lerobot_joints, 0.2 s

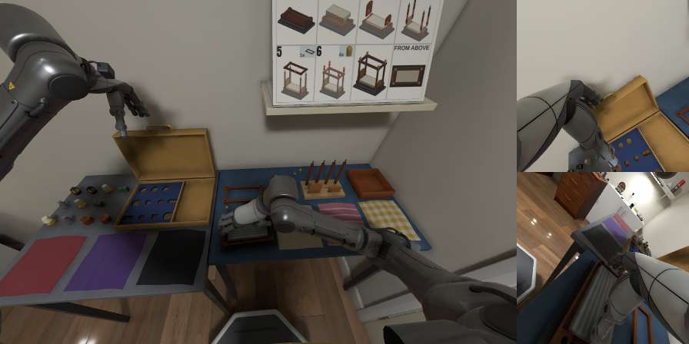R joints 31 29 -53 131 49 -78 -14, 427 16 50, 12 0 -99, -6 100 -1, 104, tips 6 -32 120, 25 134 120, 7 135 120, -11 135 116. L joints 52 63 -19 122 63 -103 52, 619 320 372, 0 0 -100, -100 0 0, 104, tips 9 10 133, 25 -112 135, 7 -113 135, -11 -113 131. Torso joints 710. Base. Head -4 45. Camera 136 -4 630, 70 -5 -71, -7 -100 0
{"right_j1.pos": 30.8, "right_j2.pos": 29.3, "right_j3.pos": -53.1, "right_j4.pos": 131.2, "right_j5.pos": 48.9, "right_j6.pos": -78.3, "right_j7.pos": -13.7, "right_grip.pos": 100, "right_thumb_x.pos": 6.5, "right_thumb_y.pos": -31.7, "right_thumb_z.pos": 119.6, "right_index_x.pos": 24.6, "right_index_y.pos": 134.0, "right_index_z.pos": 119.8, "right_middle_x.pos": 6.5, "right_middle_y.pos": 134.6, "right_middle_z.pos": 120.4, "right_ring_x.pos": -11.2, "right_ring_y.pos": 134.8, "right_ring_z.pos": 115.9, "left_j1.pos": 52.4, "left_j2.pos": 63.0, "left_j3.pos": -19.2, "left_j4.pos": 122.4, "left_j5.pos": 63.2, "left_j6.pos": -102.6, "left_j7.pos": 52.1, "left_grip.pos": 100, "left_thumb_x.pos": 8.8, "left_thumb_y.pos": 9.9, "left_thumb_z.pos": 133.1, "left_index_x.pos": 24.9, "left_index_y.pos": -112.5, "left_index_z.pos": 134.8, "left_middle_x.pos": 6.5, "left_middle_y.pos": -112.6, "left_middle_z.pos": 135.3, "left_ring_x.pos": -11.4, "left_ring_y.pos": -113.2, "left_ring_z.pos": 131.3, "t1.pos": 709.5, "forward.pos": 0.0, "left.pos": 0.0, "turn_left.pos": 0.0, "pan.pos": -3.9, "tilt.pos": 45.0}

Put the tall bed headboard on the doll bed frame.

{"right_j1.pos": 32.7, "right_j2.pos": 29.7, "right_j3.pos": -51.6, "right_j4.pos": 133.3, "right_j5.pos": 50.9, "right_j6.pos": -80.3, "right_j7.pos": -11.5, "right_grip.pos": 100, "right_thumb_x.pos": 6.2, "right_thumb_y.pos": -32.0, "right_thumb_z.pos": 119.2, "right_index_x.pos": 24.5, "right_index_y.pos": 134.5, "right_index_z.pos": 119.6, "right_middle_x.pos": 6.5, "right_middle_y.pos": 133.8, "right_middle_z.pos": 120.2, "right_ring_x.pos": -11.1, "right_ring_y.pos": 135.4, "right_ring_z.pos": 115.6, "left_j1.pos": 52.4, "left_j2.pos": 63.0, "left_j3.pos": -19.2, "left_j4.pos": 122.4, "left_j5.pos": 63.2, "left_j6.pos": -102.5, "left_j7.pos": 52.1, "left_grip.pos": 100, "left_thumb_x.pos": 8.8, "left_thumb_y.pos": 9.9, "left_thumb_z.pos": 133.1, "left_index_x.pos": 24.9, "left_index_y.pos": -112.5, "left_index_z.pos": 134.8, "left_middle_x.pos": 6.5, "left_middle_y.pos": -112.6, "left_middle_z.pos": 135.3, "left_ring_x.pos": -11.4, "left_ring_y.pos": -113.2, "left_ring_z.pos": 131.3, "t1.pos": 709.6, "forward.pos": -0.1, "left.pos": 0.0, "turn_left.pos": 0.0, "pan.pos": -3.9, "tilt.pos": 44.9}
